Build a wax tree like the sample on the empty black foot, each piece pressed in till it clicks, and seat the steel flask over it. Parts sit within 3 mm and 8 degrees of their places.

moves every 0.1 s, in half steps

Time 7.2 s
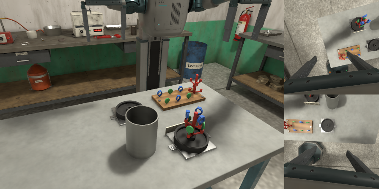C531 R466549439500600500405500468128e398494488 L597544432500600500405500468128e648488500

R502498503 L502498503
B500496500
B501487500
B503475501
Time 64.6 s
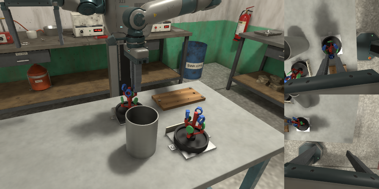C531 R412549414500600500405500468128e344494463 L497592414502600496458504591023e566507460

L501504502
L502500503
L502496503
hold
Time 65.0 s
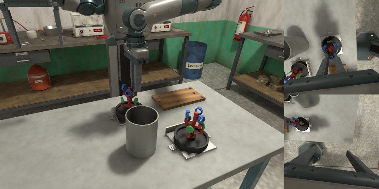C531 R412549414500600500405500468128e344494463 L497592414502600497458504591023e567507460

hold
hold
L499494503500502500500
L499494503500502500519
hold
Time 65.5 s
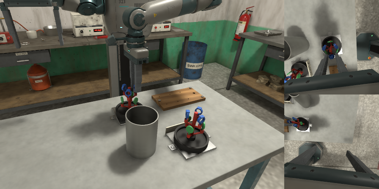C531 R412549414500600500405500468128e344494463 L496592414502600497459504591042e567507460

L502496503
hold
R511500498 L509492506
R524506490 L521476511
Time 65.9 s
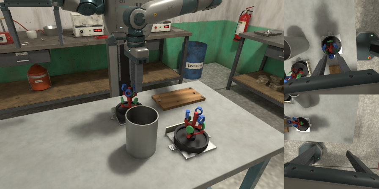C531 R412549413500600500405500468128e344494463 L497591415502600497459504591042e567507460

R549512477 L545460519
R574520463 L577452530e573466530
R596526454 L607454539e594464541
R610530446 L626460547e610468552
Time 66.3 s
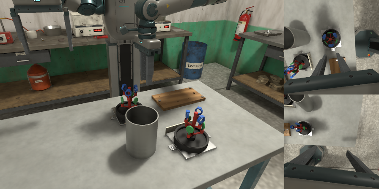C531 R424553407500600501405500468128e352490455 L509584419502600496459504591042e578501464

R615532443 L635466550e615476560
R618534440 L638468551e615480567
R618534440 L639470550
R618534440 L639470550
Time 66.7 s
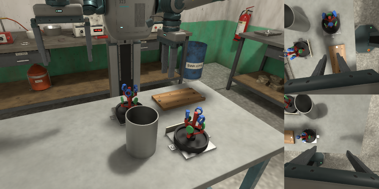C531 R443558397499600501405500468128e368485442 L532579426502600496459504591042e597497475

R617534439e619496433 L637470549
R617536439e624500437 L631472548
R617534439 L616476543
R620534439 L593480536
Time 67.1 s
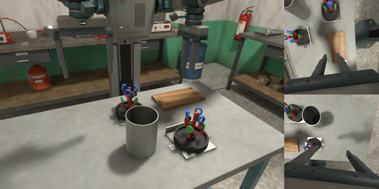C531 R462564386499600501405500468128e388485432 L553575433501600496459504591042e614496489

R620534439 L562486525
R617536439 L535490514
R616536437
R616534437e642536471
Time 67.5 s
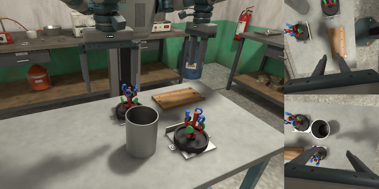C531 R481570376500600501405500468128e409490424 L559574435502600496459504591042e620496495

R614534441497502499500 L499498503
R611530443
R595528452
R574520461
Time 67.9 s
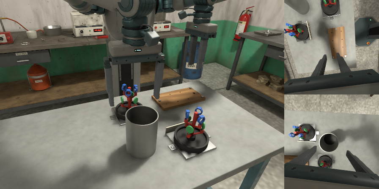C531 R498576366499600501405500469128e431496420 L559574435502600497459504591042e620496495

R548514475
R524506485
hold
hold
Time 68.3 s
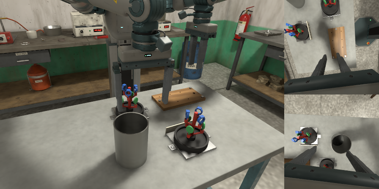C531 R503577363500600500405500469128e440500420 L559574435502600497459504591042e620496495

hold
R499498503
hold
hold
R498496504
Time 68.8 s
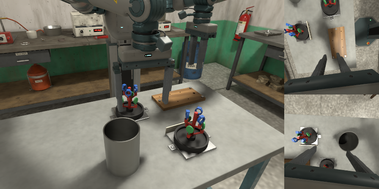C531 R503577363500600500405500469128e440500420 L559574435502600497459504591042e620496495

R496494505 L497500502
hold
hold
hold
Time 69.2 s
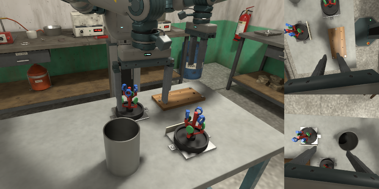C531 R503577364500600500405500469128e439499420 L559574435502600497459504591042e620496495

hold
R488500489
R475500475
R461502460
R452504450
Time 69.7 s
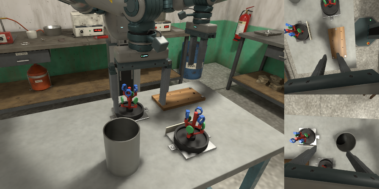C531 R500577360500600500405500469128e439501420 L559574435502600497459504591042e620496495

R448504443
R448506443
R451514448
R457528458
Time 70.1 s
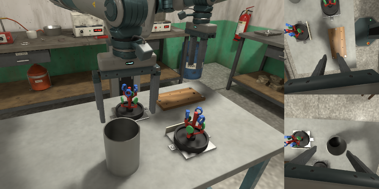C531 R492578351500600501405500469128e441505419 L559574435502600497459504591042e620496495

R470544471e531542500
R484560486e526542500
R493568497
R498568504
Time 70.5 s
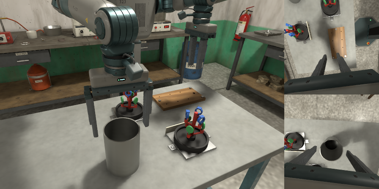C531 R489587347500600501405500469128e443511419 L559574435502600497459504591042e619496495

R498558504
R498544504
R499526503
hold
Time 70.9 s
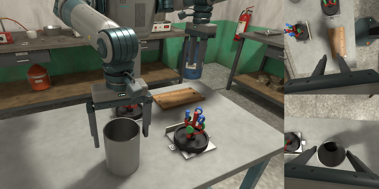C531 R488596347500600500405500469128e443516419 L559574435502600497459504591042e620496495

R499502506
hold
hold
R498498504
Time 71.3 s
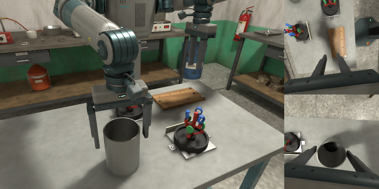C531 R488596347500600500405500469128e443516419 L559574435502600497459504591042e620496495

hold
R498498504500500500460
R498498504500500500460
R498498504500500500460
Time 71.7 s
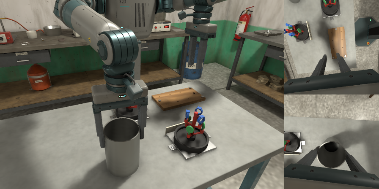C531 R489596347500600500405500469101e443516419 L559574435502600497459504591042e620496495

R498498504500500500460
R498494504500500500490
R498480504500500500490
R499458506500500500490
R497426518
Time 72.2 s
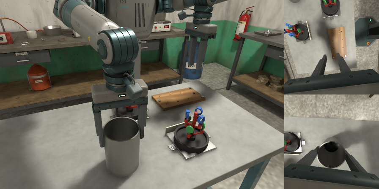C531 R488595347500600501405500469101e443516419 L559574435502600497459504591042e620496495

R499396536e463430502
R500380564e438412503
R499386585e427410508
R501400603e423416513
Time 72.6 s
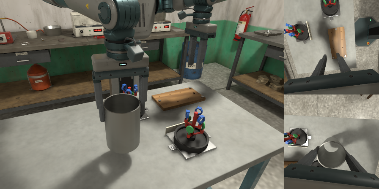C531 R489578356500600500405499469101e433502419 L558574435502600497459504591042e620496495

R501414615e427424515
R501420619e433432518
R502424624e440436521 L499498503
R502424624e448438523
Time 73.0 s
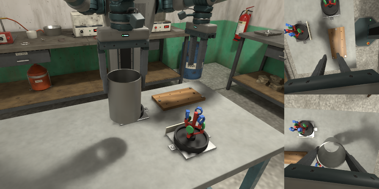C531 R489567375500600500405500469101e420490422 L558574435502600497459504591042e620496495

R501426627e456440525
R501426627e462442526
R503430626e466448526
R503440623e473452524
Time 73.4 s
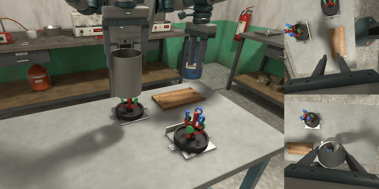C531 R489556395500600500405500469101e412479427 L558574435502600497459504591042e620496495

R502456617e478460521
R502482598e485476514
R502508574e493494504
R501524547e501508497
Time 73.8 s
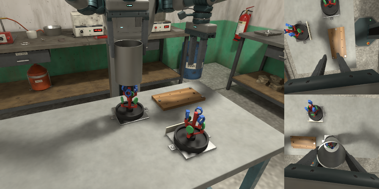C531 R490555410500600500405500469101e408474430 L558574435502600497459504591042e619496495

R501528525e505514492
R500518512e506512494
Re504506495
hold
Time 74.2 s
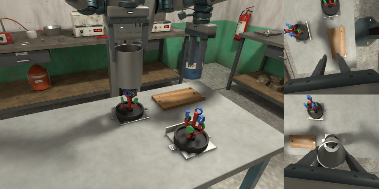C531 R490559411500600500405500469101e408476429 L558574435502600497459504591042e619496495

hold
hold
hold
R501512502
R501532502
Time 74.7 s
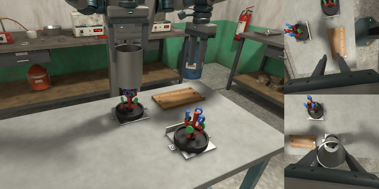C531 R490560411500600500405500469101e408476429 L558574435502600497459504591042e619496495

R499564503e511536484
R499586503e513546480
R499600503e517552478
R499600503e518556477
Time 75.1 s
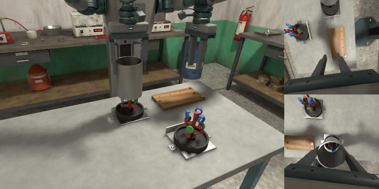C531 R490573411500600500405500469101e409483426 L558574435502600497459504591042e619496495

R499584506e516548481
R499564506e514540484
R499536506e511524491
Re507512496
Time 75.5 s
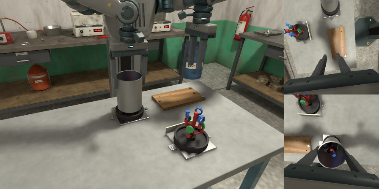C531 R490587411500600500405500469101e411489423 L558574435502600497459504591042e619496495

hold
hold
hold
R499494503
R501498502
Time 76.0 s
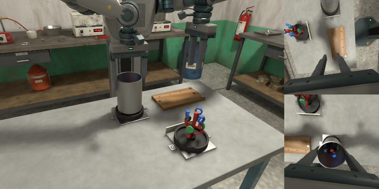C531 R490588411500600500405500469101e411490423 L558574435502600497459504591042e619496495

R501504502
R499508503
R499508503
R498508504
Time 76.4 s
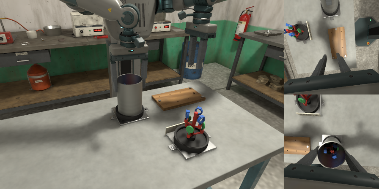C531 R490590411500600500405500469101e412491423 L559574435502600497459504591042e619496495

R499506503
R499504503
R499500503
hold
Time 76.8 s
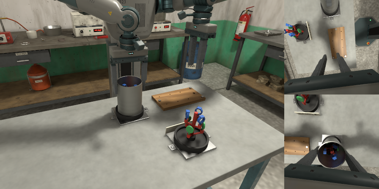C531 R490592411500600500405500469101e412492422 L558574435502600497459504591042e619496495

hold
R499502503500500500527
hold
hold
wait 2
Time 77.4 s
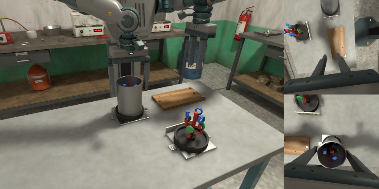C531 R490592411500600500405500469128e412493422 L558574435502600497459504591042e619496495

hold
R498494501
R498476501
R498454501e497476507
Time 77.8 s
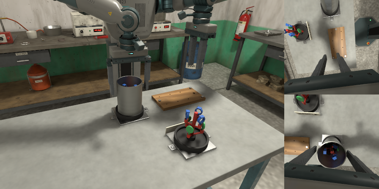C531 R490592411500600500405500469128e412492422 L559574435502600497459504591042e619496495

R499420503e492456514
R497394507e488444519
R494376513e483438525
R490374518e479438527
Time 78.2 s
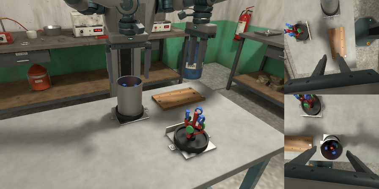C531 R490577412500600500405500469128e409484426 L559574435502600497459504591042e619496495

R488392519
R490416518
R494450513
hold
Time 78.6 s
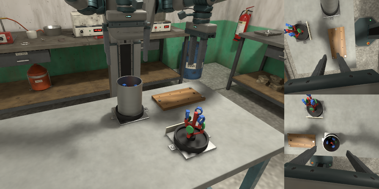C531 R488562414500600500405500469128e406476429 L558574435502600497459504591042e619496495

hold
hold
hold
hold
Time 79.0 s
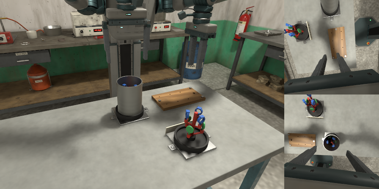C531 R488561415500600500405500469128e406476429 L559574435502600497459504591042e619496495

hold
R498498501
hold
hold
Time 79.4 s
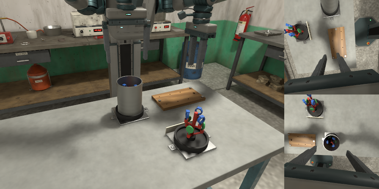C531 R488561415500600500405500469128e406476429 L558574435502600497459504591042e619496495

hold
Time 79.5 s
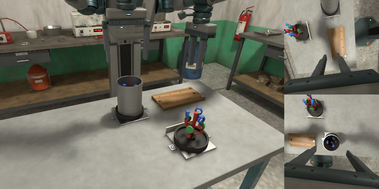C531 R488561415500600500405500469128e406476429 L558574435502600497459504591042e619496495

hold
hold
R499498503
done
